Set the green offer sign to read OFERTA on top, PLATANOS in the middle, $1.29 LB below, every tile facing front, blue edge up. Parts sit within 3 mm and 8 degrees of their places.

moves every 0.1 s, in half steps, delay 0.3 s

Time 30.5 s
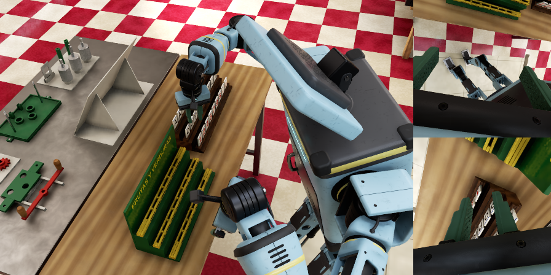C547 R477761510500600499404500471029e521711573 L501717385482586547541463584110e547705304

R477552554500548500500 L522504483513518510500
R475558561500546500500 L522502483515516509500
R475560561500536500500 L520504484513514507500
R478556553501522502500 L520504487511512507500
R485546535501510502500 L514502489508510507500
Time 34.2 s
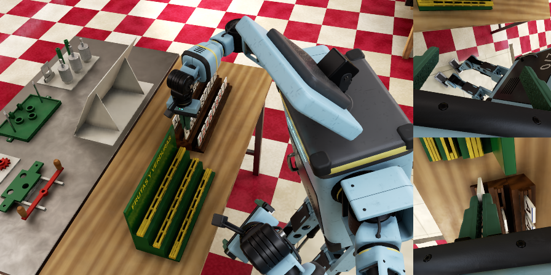C547 R468773509500600500405500531005e519714571 L511718377486572568565455561110e572712295

R454496378
R451496378
R453496379e440496386
R453496379
R451496381500502503500
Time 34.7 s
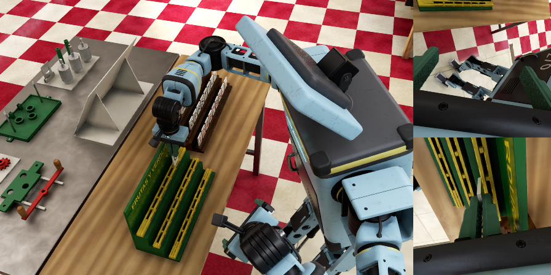C547 R458771475500600500405501531005e495716547 L511718377486572568565455561110e572711295

R452500382
R454500388
R461502403
R469508422
R477514449
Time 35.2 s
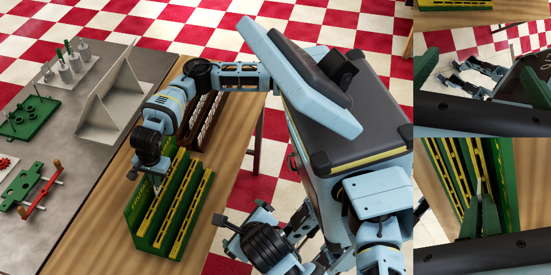C547 R446771443500600500405500532005e483716515 L511718377486572568565455561110e572711295

R486518473
R493512491
R498504497
hold
hold
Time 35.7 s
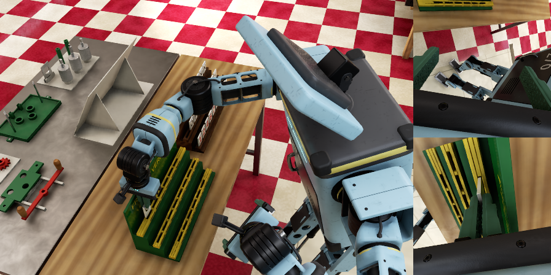C547 R440774427500600500405500532005e482717493 L511718377486572568565455561110e572711295

R501502502
R502504506500498500500
R505506509
R503508508
R502510503
R500512500
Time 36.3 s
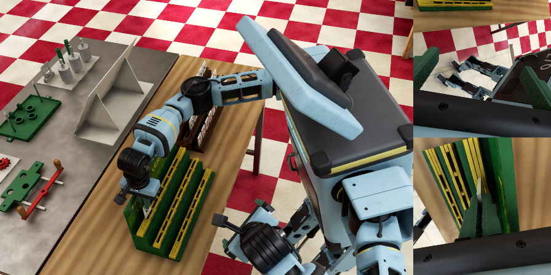C547 R440774428500600499405500531005e482717493 L511718377486572568565455561110e572711295

R498512501
R500512500
R500512500
R500512500
R500512500
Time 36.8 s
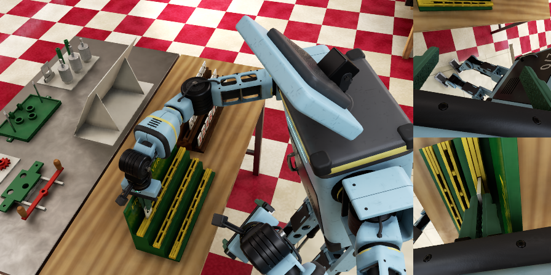C547 R441777429500600499405500531005e482719494 L511718377486572568565455561110e572711295

R500510500
hold
hold
hold
hold
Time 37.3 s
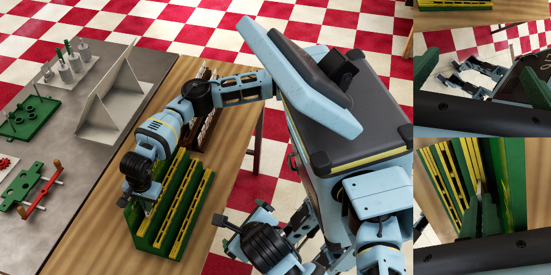C547 R441780429500600499405500531005e483720494 L511718377486572568565455561110e572711295

R500500500500500500510
R500500500500500500509
hold
R500500500
R500488500
R500468500
R502442509
R510424528
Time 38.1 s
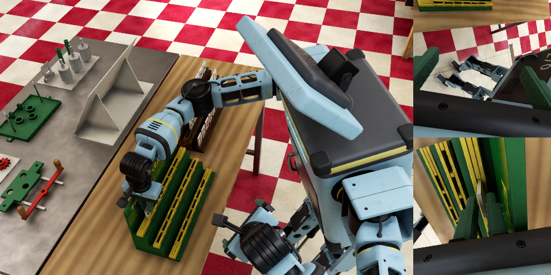C547 R441780429500600499405500531014e483720494 L511718377486572568565455561110e572711295

R522428559
R535458592
R544488616
R547504623
R549512622
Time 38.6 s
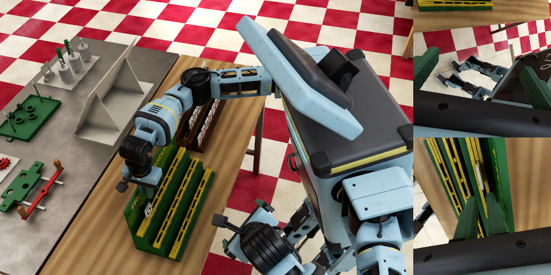C547 R443765435499600499405499531014e482713503 L511718377486572568565455561110e572711295

R549514622
R549514622e556500619
R549514622e567498613
R547512623e575500607
R544512623499498498500
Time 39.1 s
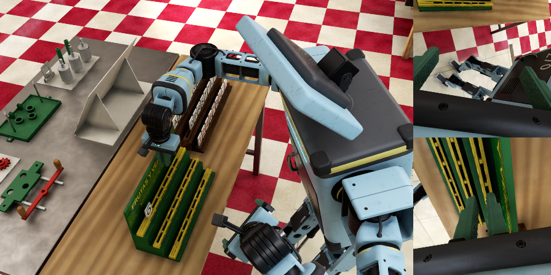C547 R455765467499600499405499531014e489714537 L511718377486572568565455561110e573711295

R538514625
R531510629
R524512629502500499507
R515512628
R507512630
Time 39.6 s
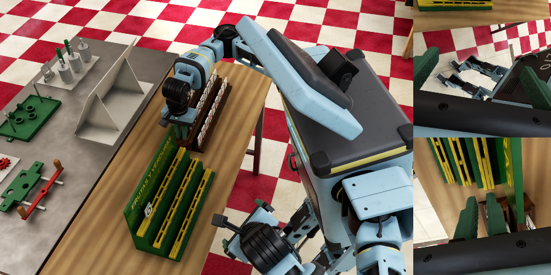C547 R466768500499600499405499530014e510714565 L511718377486572568565455561110e572711295

R502512631
R499510631
R497510631
R497512631
R498512626
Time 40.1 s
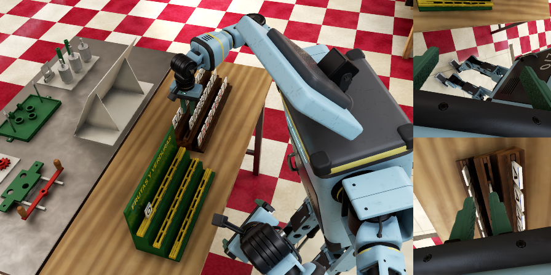C547 R470771534499600499405499530021e534713579 L511718377486572568565455561110e572711295

R498514614500500500500
R499518598
R498520571
R499520544
R501516520
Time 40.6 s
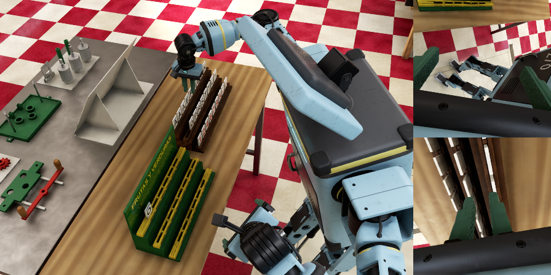C547 R468775568499600499405500530021e545712583 L511718377486572568565455561110e572711295

hold
hold
R500500500
hold
R498506501
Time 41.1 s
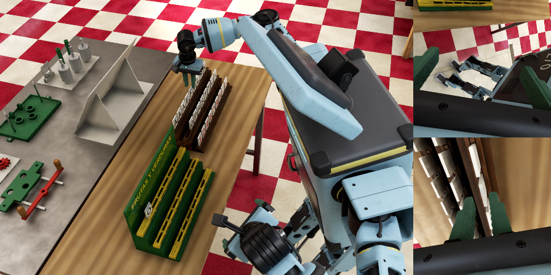C547 R468779579499600498405499530021e545712583 L511718377486572568565455561110e572711295

R497516500502500499500
R496524498
R497526500
R500522500
R500514500
R500506500500500500480
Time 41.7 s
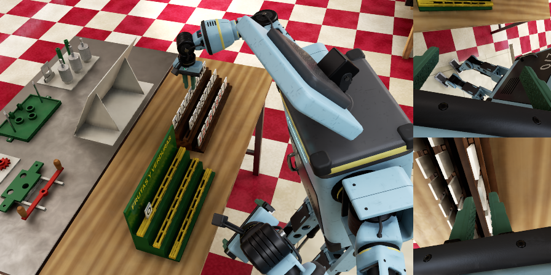C547 R468781579499600499405500530021e544713582 L511718377486572568565455561110e572711295

R500502500
hold
hold
hold
hold
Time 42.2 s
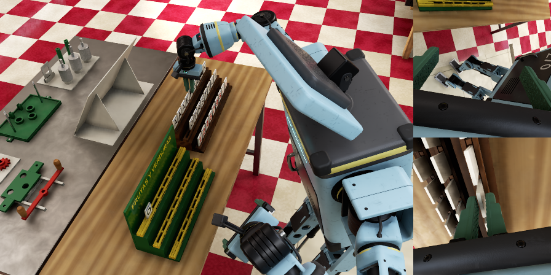C547 R467785579499600499405500530005e543713582 L511718377486572568565455561110e572711295

R500490500
R500468500
R500438500
R500410500
R499398483
R499398454
